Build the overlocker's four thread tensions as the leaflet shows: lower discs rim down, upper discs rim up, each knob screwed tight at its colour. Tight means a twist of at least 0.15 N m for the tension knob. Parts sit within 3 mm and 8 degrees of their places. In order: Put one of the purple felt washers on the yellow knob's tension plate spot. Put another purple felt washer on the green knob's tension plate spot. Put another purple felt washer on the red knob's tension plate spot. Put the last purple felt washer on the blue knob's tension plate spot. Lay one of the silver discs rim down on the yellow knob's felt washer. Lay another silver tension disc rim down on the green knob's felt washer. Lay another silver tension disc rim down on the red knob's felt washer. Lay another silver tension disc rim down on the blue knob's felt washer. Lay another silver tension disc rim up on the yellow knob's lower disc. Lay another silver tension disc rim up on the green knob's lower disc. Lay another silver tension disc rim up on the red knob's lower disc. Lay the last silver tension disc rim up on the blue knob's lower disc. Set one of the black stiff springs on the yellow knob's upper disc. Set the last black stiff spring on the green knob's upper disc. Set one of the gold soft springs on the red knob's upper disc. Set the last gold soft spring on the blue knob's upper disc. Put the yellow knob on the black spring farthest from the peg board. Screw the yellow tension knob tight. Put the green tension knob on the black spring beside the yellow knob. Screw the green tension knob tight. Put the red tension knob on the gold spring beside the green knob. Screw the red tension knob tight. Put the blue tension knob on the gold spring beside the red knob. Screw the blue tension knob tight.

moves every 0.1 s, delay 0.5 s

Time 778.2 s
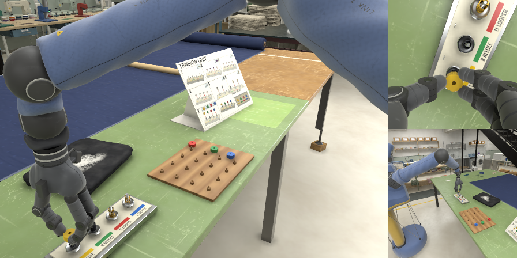C526 R432620383499600500594501467017t500480676i515518677m485519677e532492404

R502499498500551499500
R502500498500550499500e499514505
R502499498500548500500
R502499498500548500500e500514505
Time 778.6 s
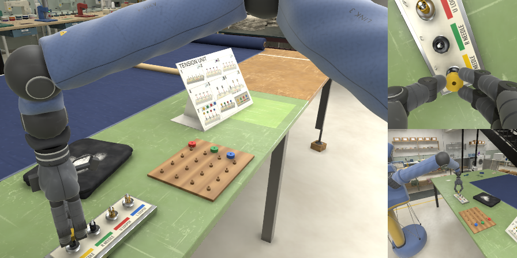C526 R432620383499600500548500412016t500480676i515518677m485519677e534498407

R501499498500546500500e498508502
R501499498500546500500
R501499498500545500500e497500499
R500499498500544500500e497496497
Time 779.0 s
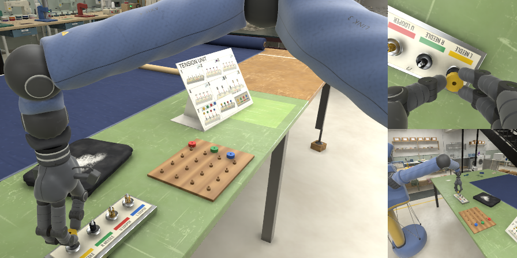C526 R433620383500600500475500403016t500480676i515518677m485520677e534502409

R500499498500544500500
R500499498500545500500
R500499498500545500500
R500499498500545500500e496499498
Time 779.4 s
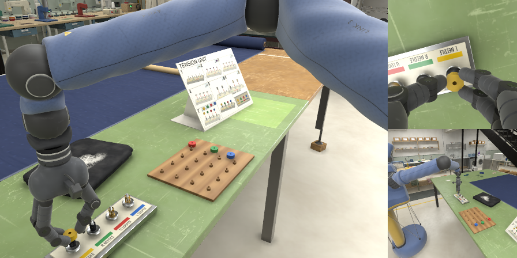C526 R433620383500600500420500441016t500481676i515519678m485520678e535505410

R499499498501547500500
R499499498501548500500
R500499498500537500500
R500499499500518500500
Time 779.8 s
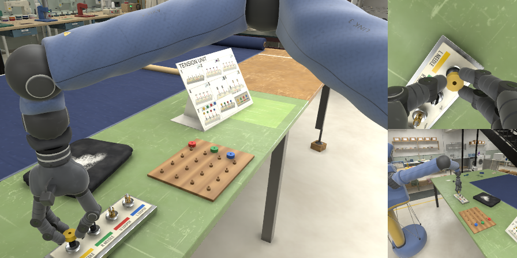C526 R433620382500600500400500502016t500480676i515519678m485520678e535504410

R500499499500505500500
hold
hold
R500498499t500504499i500498499m500498499
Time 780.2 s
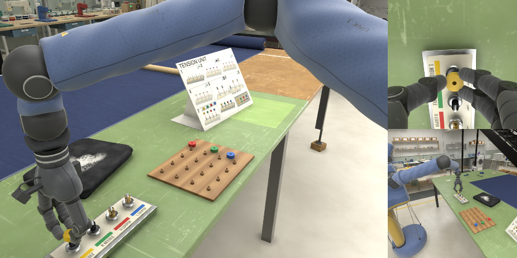C526 R433620382500600500424500565016t500480676i515518678m485520677e534504409

Rt500501500i500499500m500500501e498497498
R501496499t500498500i500502500m500502500e500492497
R501495499500497500500t500497500i500503500m500503500e500490496
R501495499500480500500t500496500i500504500m500504500e499491496
R501495500500462501500t500497500i500504500m500504500e499491496
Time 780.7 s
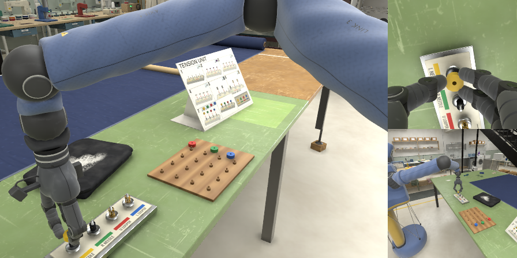C526 R433620382500600500430500572017t500480676i515518678m485520677e534505409

R502497500500452500500t500497500e499491496
R502498500500450500500i500503500m500501500
R501498500500450500500t500498500
R501498499500450500500e497492495
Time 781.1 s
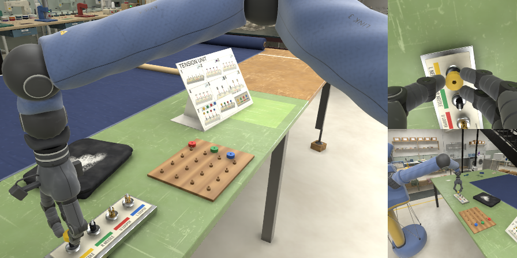C526 R433619382500600500427500568021t500478676i515521678m485522678e534501408

R501498500500450500500
R500498500500452500500m500501500
R500498500500455500500
R500498499500456501500e498498498
